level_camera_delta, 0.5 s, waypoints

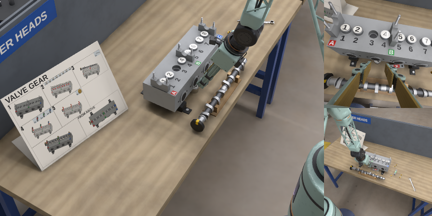R 172 1341 1376, -35 90 25, 51 -4 86, 52. Camera 1438, 0 74 67, 100 0 0

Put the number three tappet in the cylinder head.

R500517498497500503500
